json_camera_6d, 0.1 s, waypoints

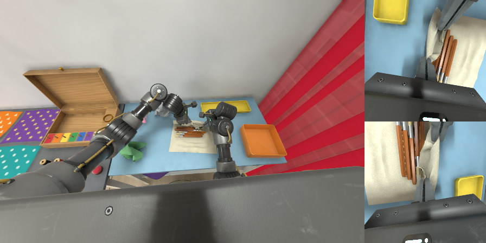R 140 24 741, -28 34 90, -18 -94 30, 2. L 39 -5 743, 41 38 83, -1 91 -41, 2. Base. Head -5 57. Camera 688, 0 -54 -84
{"right": {"position": [0.140, 0.024, 0.741], "rotation": [-0.944, 0.078, -0.321, -0.179, -0.937, 0.301], "gripper": 0.002}, "left": {"position": [0.039, -0.005, 0.743], "rotation": [0.914, -0.162, -0.372, -0.006, 0.911, -0.412], "gripper": 0.002}, "base": [0.000, 0.000, 0.000], "head": [-0.085, 0.995]}

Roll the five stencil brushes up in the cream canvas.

{"right": {"position": [0.145, 0.027, 0.739], "rotation": [-0.928, 0.126, -0.350, -0.232, -0.931, 0.281], "gripper": 0.002}, "left": {"position": [0.040, -0.002, 0.740], "rotation": [0.914, -0.172, -0.366, -0.014, 0.891, -0.454], "gripper": 0.003}, "base": [0.000, 0.000, 0.000], "head": [-0.083, 0.996]}
